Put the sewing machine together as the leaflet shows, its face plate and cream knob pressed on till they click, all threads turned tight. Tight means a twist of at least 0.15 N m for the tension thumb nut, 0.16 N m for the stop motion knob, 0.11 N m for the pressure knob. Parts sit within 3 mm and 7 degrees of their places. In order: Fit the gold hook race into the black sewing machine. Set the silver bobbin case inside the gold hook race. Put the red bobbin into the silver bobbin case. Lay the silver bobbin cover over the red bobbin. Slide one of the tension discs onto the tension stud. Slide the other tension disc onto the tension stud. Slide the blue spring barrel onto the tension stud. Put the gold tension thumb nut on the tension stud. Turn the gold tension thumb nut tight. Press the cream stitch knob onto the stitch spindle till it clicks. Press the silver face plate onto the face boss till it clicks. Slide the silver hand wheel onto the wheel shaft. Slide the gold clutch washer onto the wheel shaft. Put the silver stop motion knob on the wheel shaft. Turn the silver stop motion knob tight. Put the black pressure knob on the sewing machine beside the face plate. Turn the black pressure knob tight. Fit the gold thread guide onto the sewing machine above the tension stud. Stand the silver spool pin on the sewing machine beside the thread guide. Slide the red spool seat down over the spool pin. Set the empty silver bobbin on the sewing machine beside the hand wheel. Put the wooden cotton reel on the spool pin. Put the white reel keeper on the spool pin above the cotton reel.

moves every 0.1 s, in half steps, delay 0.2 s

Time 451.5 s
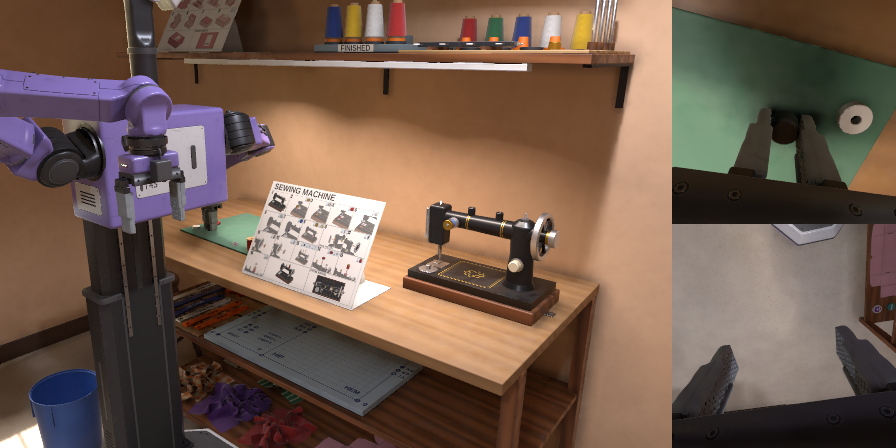C517 R420579496500600500564500577094e338519476 L390660755500600500424500565026e444569702

L529430489
L559424479
L597424466
L628428455
L648432445
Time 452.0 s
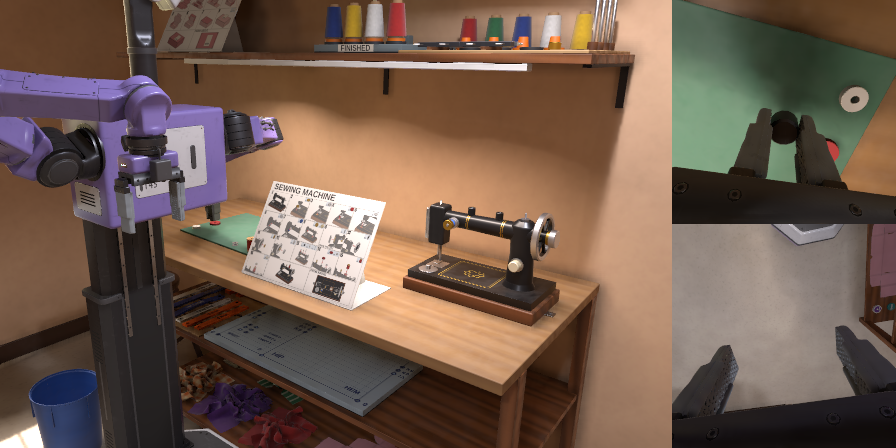C517 R420579496500600500564500577094e338519476 L399647752500600501424500565026e455562701

L656436441
L657438437
Re500500500 L658440435e629466397
L657440434
L660440433
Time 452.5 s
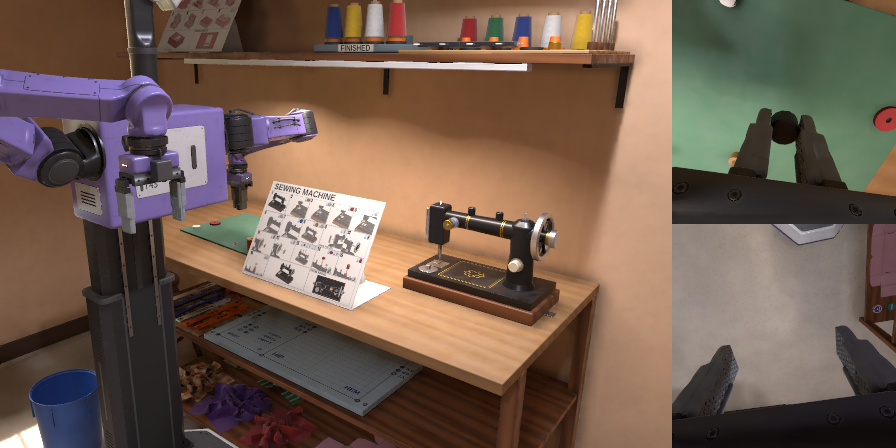C517 R420579496500600500564500577094e338519476 L429634741500600501424499565026e484556686

L658438432
L659440428
L658442425
L660442423e555462353
L659444421e540464356
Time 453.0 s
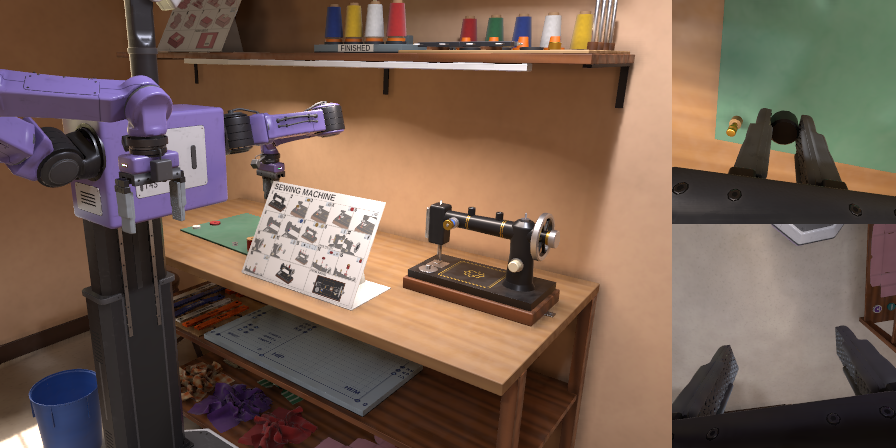C517 R420579496500600500564500577094e338519476 L459623727500600501424499565026e502548661

L659444418e527464357
L659446415e513460361
L658448412e502462366
L657450411e492464376
L653450408e485466385
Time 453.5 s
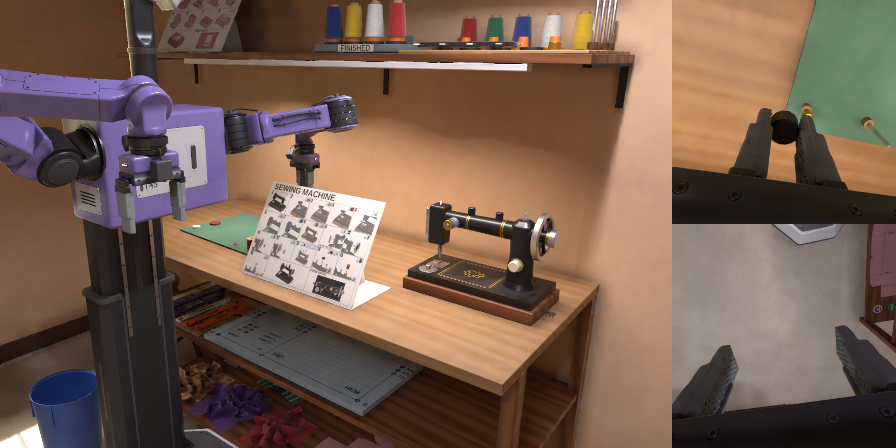C517 R420579496500600500564500577094e338519476 L487614713500600501424499565026e508541633

L653452406e479470396
L651454402e475472405
L649456398e472472418
L646458395e472474431
L643462393e474478442
